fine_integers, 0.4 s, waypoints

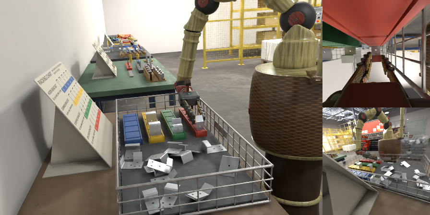R 416 119 88, -39 88 -26, -92 -40 0, 31. Base. Camera 264 1210 500, 26 -91 -31, -97 -25 -6
41580,11946,8845,-17380,11364,13326,3091,0,0,0

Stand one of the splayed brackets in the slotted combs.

41574,11988,8804,-17399,11377,13310,4207,11,-7,1
